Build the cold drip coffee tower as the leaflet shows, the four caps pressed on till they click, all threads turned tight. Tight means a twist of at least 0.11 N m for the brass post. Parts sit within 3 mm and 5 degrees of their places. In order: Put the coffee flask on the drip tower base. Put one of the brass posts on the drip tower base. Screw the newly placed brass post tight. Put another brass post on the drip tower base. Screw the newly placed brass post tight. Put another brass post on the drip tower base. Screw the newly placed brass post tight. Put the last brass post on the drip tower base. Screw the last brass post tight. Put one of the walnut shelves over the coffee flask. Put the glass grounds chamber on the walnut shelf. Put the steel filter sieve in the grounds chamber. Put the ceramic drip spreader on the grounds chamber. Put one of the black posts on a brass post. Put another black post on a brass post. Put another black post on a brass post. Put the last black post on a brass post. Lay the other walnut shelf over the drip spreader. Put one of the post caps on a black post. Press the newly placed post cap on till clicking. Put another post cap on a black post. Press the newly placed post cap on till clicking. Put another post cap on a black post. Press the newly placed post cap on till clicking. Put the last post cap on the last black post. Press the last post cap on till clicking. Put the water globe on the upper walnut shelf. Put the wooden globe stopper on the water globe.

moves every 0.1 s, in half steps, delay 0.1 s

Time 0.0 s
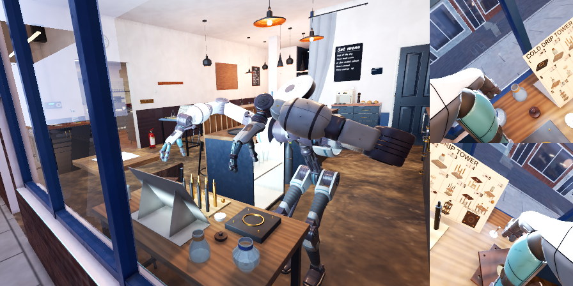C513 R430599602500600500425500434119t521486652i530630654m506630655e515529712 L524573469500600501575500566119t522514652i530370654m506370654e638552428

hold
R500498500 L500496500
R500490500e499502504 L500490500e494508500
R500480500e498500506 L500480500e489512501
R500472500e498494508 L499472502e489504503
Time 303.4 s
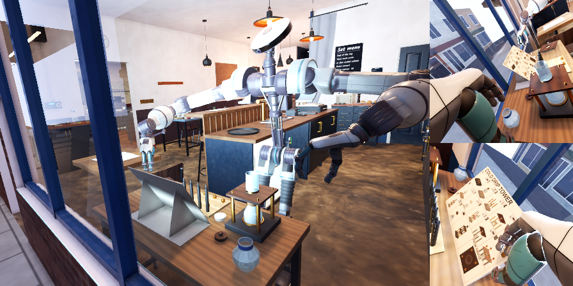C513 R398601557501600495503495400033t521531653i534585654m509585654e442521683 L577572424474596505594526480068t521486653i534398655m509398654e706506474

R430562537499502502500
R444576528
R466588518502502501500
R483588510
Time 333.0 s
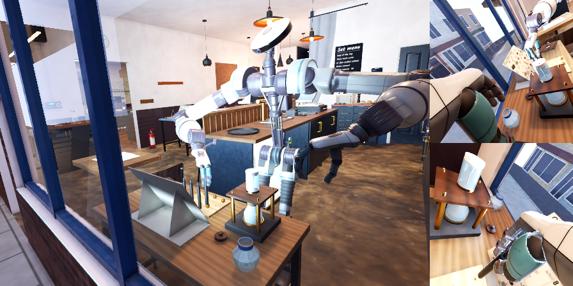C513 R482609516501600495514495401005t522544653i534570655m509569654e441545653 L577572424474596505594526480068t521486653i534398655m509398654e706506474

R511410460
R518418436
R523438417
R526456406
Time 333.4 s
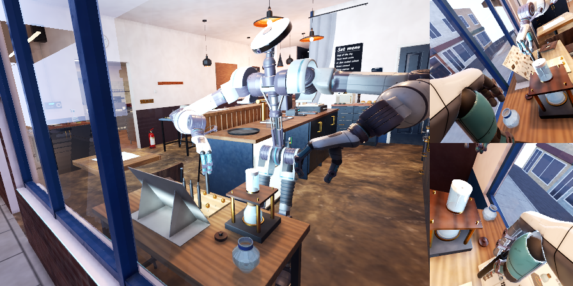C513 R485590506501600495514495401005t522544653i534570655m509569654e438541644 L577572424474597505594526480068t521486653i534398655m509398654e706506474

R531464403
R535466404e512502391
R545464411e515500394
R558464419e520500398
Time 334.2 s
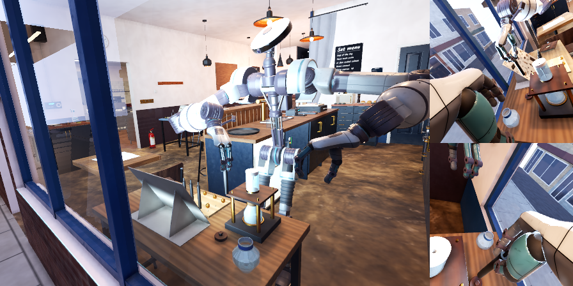C513 R507575470501600496514496401005t522544653i534570655m509569654e444543598 L577572424474597505594526480068t521486653i534398655m509398654e706506474

R598470469e536502423
R597470473e539500426
R587480478e537500435
R569490482e533502449
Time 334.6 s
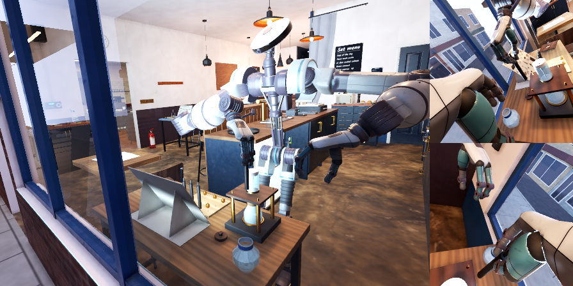C513 R528569463501600495514495401005t522544653i534570655m509569654e452543581 L577572424474596505594526480068t521486653i534398655m509398654e706506474

R542506489e523508471
R521520493
R506530500
R500526500
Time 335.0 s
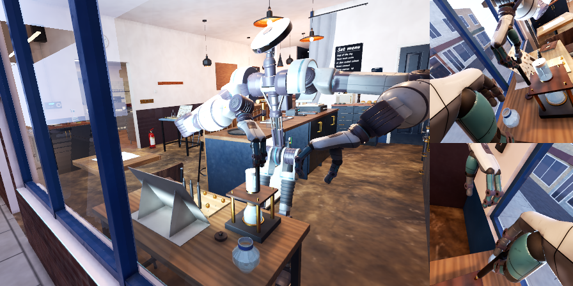C513 R537571461501600496514496401005t522544653i534570655m509569654e457544573 L577573424474596505594526480068t521486653i534398655m509398654e706506474

R500514500
hold
R500500500
hold
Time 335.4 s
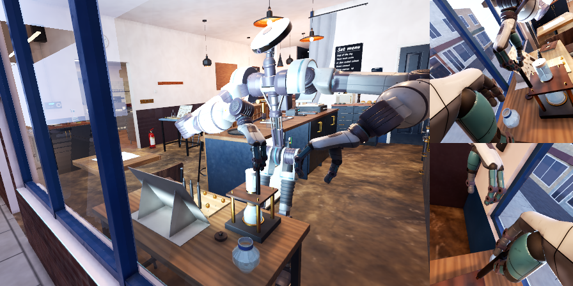C513 R537574461501600495514495401005t522544653i534570655m509569654e458546574 L577572424474596505594526480068t521486653i534398655m509398654e706506474

R499500502
hold
R500504500
R499510498t503516495i497489496
R499514498
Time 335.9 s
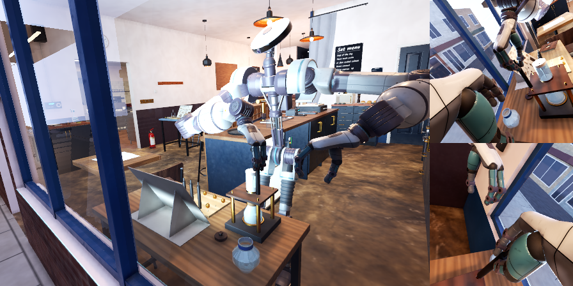C513 R537574461501600495514495401005t522544653i534570655m509569654e458546575 L577572424474596505594526480068t521486653i534398655m509398654e706506474

R499514498
R498512499
R498510499
R500508500
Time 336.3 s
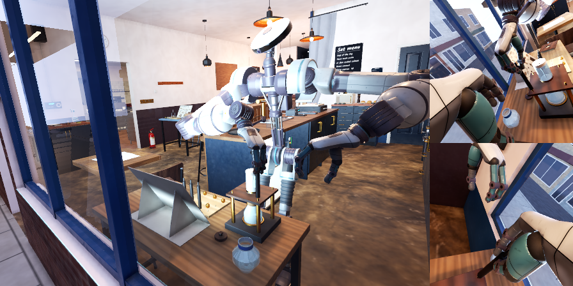C513 R536578461501600495514495401005t522544653i534570655m509569654e459548575 L577573424474596505594526480068t521486653i534398655m509398654e706506474

R500508500
R500508500
R500510500
R500508500
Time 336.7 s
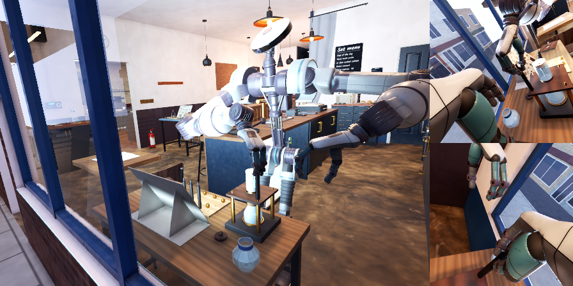C513 R536579460501600495514495401005t522544653i534570655m509569654e459549576 L577573424474596505594526480068t521486653i534398655m509398654e706506474

hold
hold
R500502500
R499506502t502513496i498492497m499495498
Rt501504499i499497499m500498499
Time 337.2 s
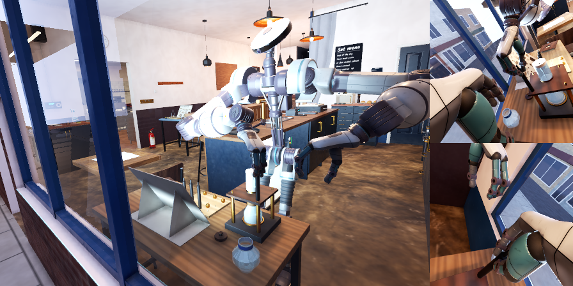C513 R536580460501600495514495401005t522544653i534570655m509569654e459550576 L577572424474596505594526480068t521486653i534398655m509398654e706506474

Rt500499500i500501500m500501500
hold
Rt500499500i500501500m500501500
Rm500501500
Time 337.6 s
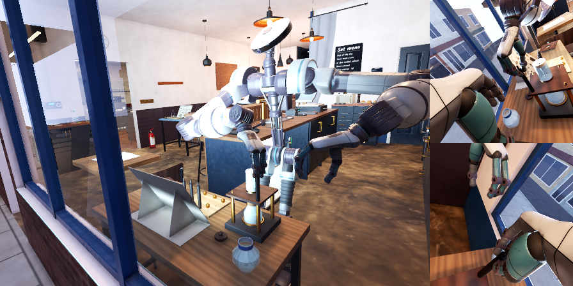C513 R536581461501600495514495401008t522542653i534572655m509570654e459550576 L577573424474596505594526480068t521486653i534398655m509398654e706506474

Rt500497500i499502500m500504500
Rt499493500i500509500m500510500
Rt499488500i500513500m500515500
Rt499489500i500512499m500513500
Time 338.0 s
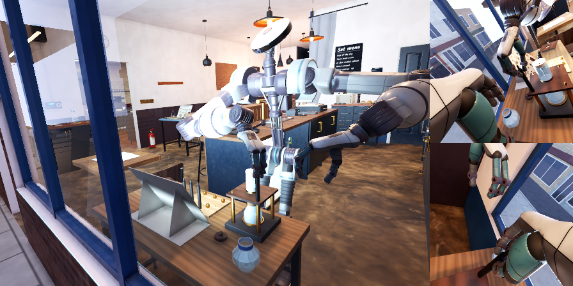C513 R536581461501600495514495401015t522539653i534575655m509574654e459550576 L577573424474596505594526480068t521486653i534398655m509398654e706506474

Rt500494500i499506499m500507500
Rt500499500
hold
hold
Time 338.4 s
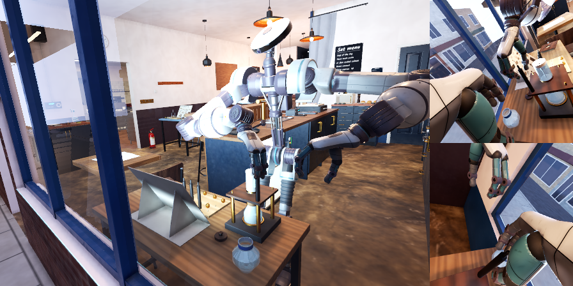C513 R536581461501600495514495401036t521529653i533586654m509586654e459550576 L577573424474596505594526480068t521486653i534398655m509398654e706506474

hold
hold
R500496500
R500472500
R499446502e491468487
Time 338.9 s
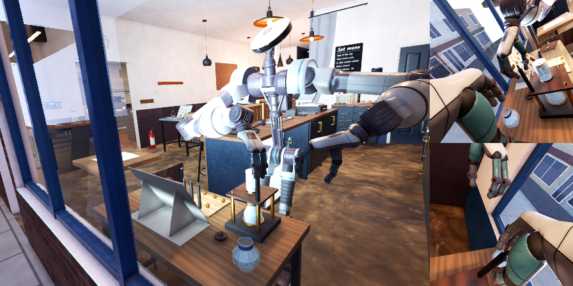C513 R536580461501600495514495401036t521530653i533586654m509586654e459550576 L577573424474596505594526480068t521486653i534398655m509398654e706506474

R491426510e482458491
R477422523e474458505
R457444544e461472537
R437468561e453482566
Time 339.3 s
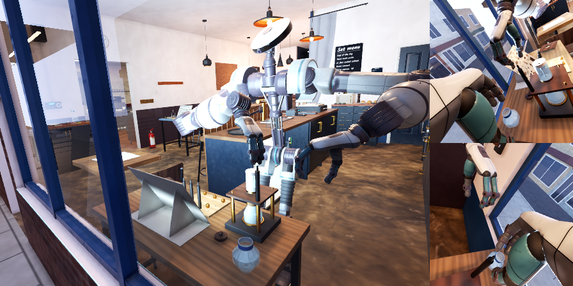C513 R533565464501600495514495401036t521530653i533586654m509586654e455542576 L577573424474596505594526480068t521486653i534398655m509398654e706506474

R426494573e451494588
R423506574e454498597
R425516575e459498603
R428522573e462496606
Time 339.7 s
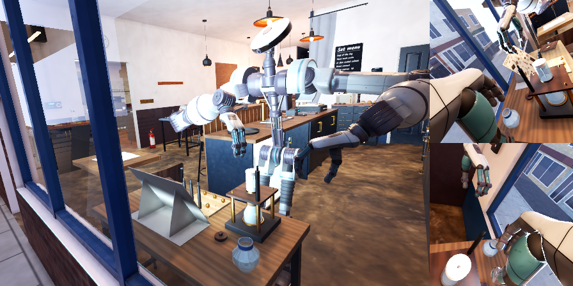C513 R517564480501600494514494401036t521530653i533586654m509586654e445540593 L577572424474596505594526480068t521486653i534398655m509398654e706506474

R428528571
R429534569
R431542568
R432548566
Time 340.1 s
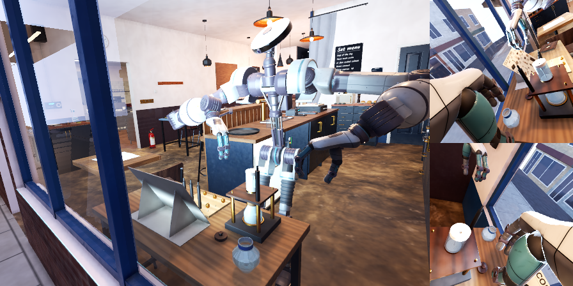C513 R502570495501600495514495401036t521530653i533586654m509586654e438540617 L577572424474596505594527480068t521486653i534398655m509398654e706506474

R435554563
R438558560e496490596
R440562558e500486591
R440562560
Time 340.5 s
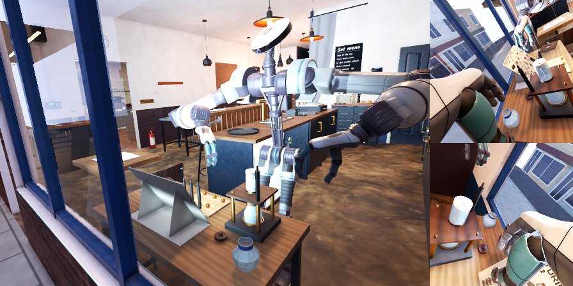C513 R488582509501600495514495401036t521530653i533586654m509586654e437539640 L577572424474596505594527480068t521486653i534398655m509398654e706506474

R440564560
R442564559
R449566550
R460566539
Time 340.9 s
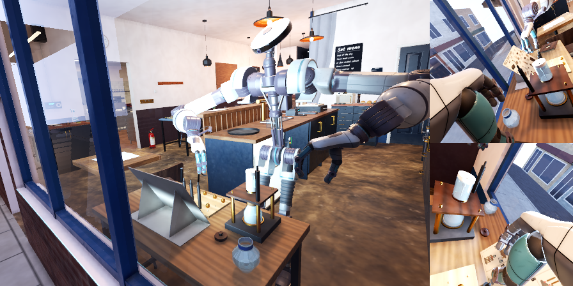C513 R475596522501600495514495401036t521530653i533586654m509586654e439536658 L577572424474596505594526480068t521486653i534398655m509398654e706506474

R478558521
R492544508
R500524500
hold
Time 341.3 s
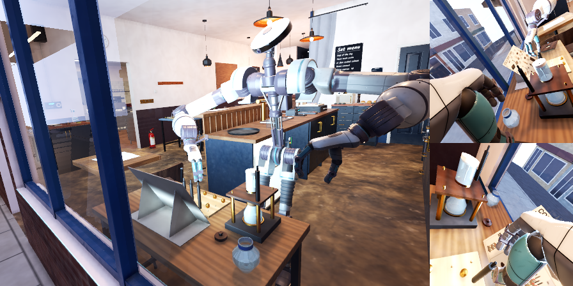C513 R471607526501600495514495401036t521530653i533586654m509586654e441537665 L577573424474596505594526480068t521486653i534398655m509398654e706506474

R500500500
hold
R500504500
R500518500
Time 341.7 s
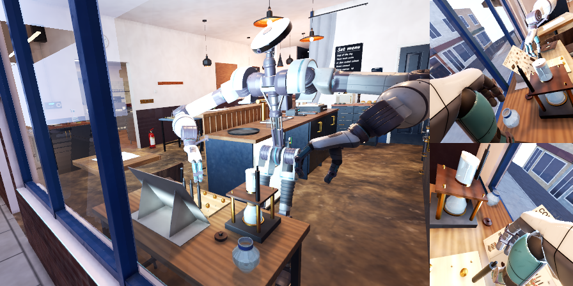C513 R471608526501600495514495401036t521530653i533586654m509586654e441538665 L577572424474596505594526480068t521486653i534398655m509398654e706506474

R501536498t500502500m500499500
R500546500t500505500i500496500m500496500e504514495
R500546500e504512495
R498540499499500502500m500496500
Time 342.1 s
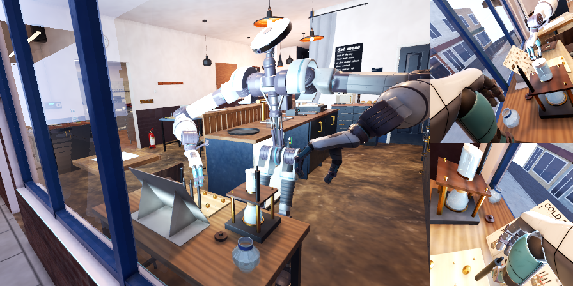C513 R471617526501600495514495401029t521534653i533583654m509583654e442541664 L577573424474596505594526480068t521486653i534398655m509398654e706506474

R500532500t500502500i500501500m500499500
R502520501t500507498i500498499m500497499
Rt499500500i500498500m500499500
R500500500t500503499i500499500m500498500
